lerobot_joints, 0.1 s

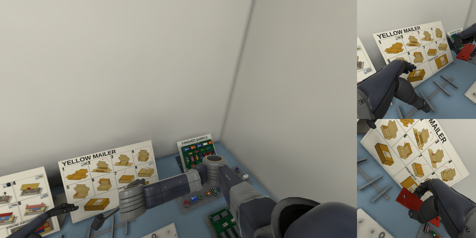R joints 7 61 -88 104 27 -98 74, 411 42 148, -1 -13 -99, 98 20 -4, 36, tips 15 20 124, 24 71 126, 7 71 125, -10 43 56, -22 42 51. L joints 100 38 -77 95 89 -77 -27, 412 304 147, 0 -56 -83, -94 29 -19, 96, tips 15 12 123, 21 -106 124, 4 -106 125, -13 -107 122, -28 -104 102. Torso joints 651. Base. Camera 118 -29 715, 80 -30 -53, -35 -94 0
{"right_j1.pos": 7.5, "right_j2.pos": 61.4, "right_j3.pos": -87.7, "right_j4.pos": 103.5, "right_j5.pos": 26.6, "right_j6.pos": -97.7, "right_j7.pos": 73.8, "right_grip.pos": 38, "right_thumb_x.pos": 14.7, "right_thumb_y.pos": 20.0, "right_thumb_z.pos": 124.3, "right_index_x.pos": 23.9, "right_index_y.pos": 71.0, "right_index_z.pos": 125.5, "right_middle_x.pos": 6.6, "right_middle_y.pos": 71.4, "right_middle_z.pos": 125.0, "right_ring_x.pos": -9.7, "right_ring_y.pos": 43.2, "right_ring_z.pos": 55.5, "right_little_x.pos": -22.1, "right_little_y.pos": 41.7, "right_little_z.pos": 51.0, "left_j1.pos": 100.1, "left_j2.pos": 38.1, "left_j3.pos": -76.6, "left_j4.pos": 94.6, "left_j5.pos": 89.4, "left_j6.pos": -77.0, "left_j7.pos": -27.1, "left_grip.pos": 100, "left_thumb_x.pos": 15.1, "left_thumb_y.pos": 12.0, "left_thumb_z.pos": 123.1, "left_index_x.pos": 21.1, "left_index_y.pos": -105.7, "left_index_z.pos": 124.2, "left_middle_x.pos": 4.0, "left_middle_y.pos": -106.2, "left_middle_z.pos": 125.3, "left_ring_x.pos": -12.5, "left_ring_y.pos": -106.9, "left_ring_z.pos": 121.5, "left_little_x.pos": -28.1, "left_little_y.pos": -104.4, "left_little_z.pos": 102.2, "t1.pos": 651.2, "forward.pos": 0.0, "left.pos": 0.0, "turn_left.pos": 0.0}

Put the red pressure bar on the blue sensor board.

{"right_j1.pos": -0.7, "right_j2.pos": 61.0, "right_j3.pos": -84.1, "right_j4.pos": 98.3, "right_j5.pos": 25.6, "right_j6.pos": -103.7, "right_j7.pos": 80.8, "right_grip.pos": 22, "right_thumb_x.pos": 17.8, "right_thumb_y.pos": 49.1, "right_thumb_z.pos": 115.3, "right_index_x.pos": 21.9, "right_index_y.pos": 55.6, "right_index_z.pos": 121.6, "right_middle_x.pos": 5.7, "right_middle_y.pos": 58.8, "right_middle_z.pos": 120.2, "right_ring_x.pos": -9.9, "right_ring_y.pos": 42.6, "right_ring_z.pos": 55.6, "right_little_x.pos": -21.5, "right_little_y.pos": 41.3, "right_little_z.pos": 51.9, "left_j1.pos": 100.1, "left_j2.pos": 38.1, "left_j3.pos": -76.6, "left_j4.pos": 94.7, "left_j5.pos": 89.4, "left_j6.pos": -77.0, "left_j7.pos": -27.1, "left_grip.pos": 100, "left_thumb_x.pos": 15.1, "left_thumb_y.pos": 12.0, "left_thumb_z.pos": 123.1, "left_index_x.pos": 21.1, "left_index_y.pos": -105.7, "left_index_z.pos": 124.2, "left_middle_x.pos": 4.0, "left_middle_y.pos": -106.2, "left_middle_z.pos": 125.3, "left_ring_x.pos": -12.5, "left_ring_y.pos": -106.9, "left_ring_z.pos": 121.5, "left_little_x.pos": -28.1, "left_little_y.pos": -104.4, "left_little_z.pos": 102.2, "t1.pos": 651.3, "forward.pos": 0.0, "left.pos": 0.0, "turn_left.pos": 0.0}
